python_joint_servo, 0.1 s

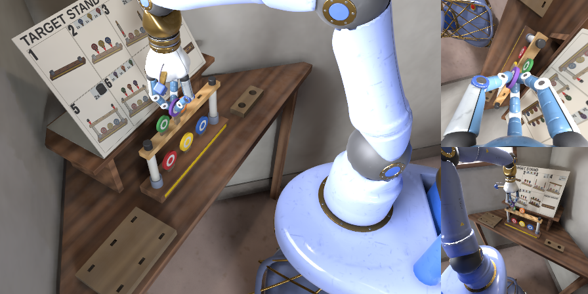R joints -20 17 -42 99 13 69 0, 475 -104 1063, 0 1 -100, 90 -43 0, 0, tips 0 -12 146, 4 4 145, -5 4 145. Torso joints 525. Base. Camera 286 490 1620, 9 -65 -75, -99 -13 -1
arm.servo_j([-0.354, 0.305, -0.741, 1.721, 0.231, 1.205, -0.004])
arm.gripper.move(0.000)
arm.move_thumb(0.000, -0.012, 0.146)
arm.move_index(0.004, 0.004, 0.145)
arm.move_middle(-0.005, 0.004, 0.145)
torso.move(0.525)
base.move(0.000, 0.000, 0.000)

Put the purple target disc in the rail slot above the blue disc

arm.servo_j([-0.250, 0.314, -0.760, 1.643, 0.228, 1.281, -0.109])
arm.gripper.move(0.035)
arm.move_thumb(0.000, 0.017, 0.126)
arm.move_index(-0.027, -0.015, 0.114)
arm.move_middle(0.026, -0.015, 0.115)
